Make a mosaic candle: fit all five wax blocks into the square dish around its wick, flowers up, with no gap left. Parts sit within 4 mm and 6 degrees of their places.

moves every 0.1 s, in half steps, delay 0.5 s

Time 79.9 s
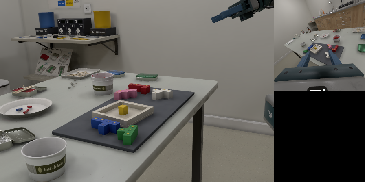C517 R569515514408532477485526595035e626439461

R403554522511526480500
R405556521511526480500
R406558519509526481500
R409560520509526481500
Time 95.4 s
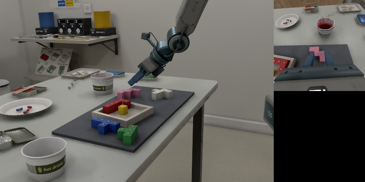C517 R496568511433568530541500591034e571456457

hold
hold
hold
R502508499
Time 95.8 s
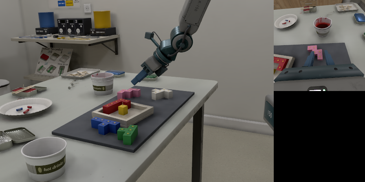C517 R499568512433568531543500590034e572455457

R503516500
R502528499
R500532500
R500530500
R500520500
R502512499
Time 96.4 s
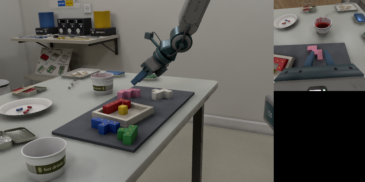C517 R499569512434568531543500590034e571456457

hold
hold
R500498500499500498481
hold
